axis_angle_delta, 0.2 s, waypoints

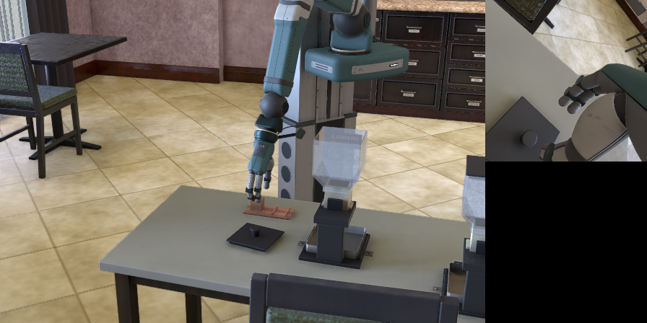R 310 -488 875, -14 9 -99, 54 -83 -15, 54, tips 15 12 124, 24 81 125, 6 81 125. Base. Camera 1693 -1330 1585, -81 46 -36, 50 87 -1

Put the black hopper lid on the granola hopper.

position: -1.6 -0.8 -8.1; rotation: -0.86 0.07 0.51 8.2; gripper: 5.4; thumb: 0.0 0.0 0.0; index: 0.0 0.0 0.0; middle: 0.0 0.0 0.0
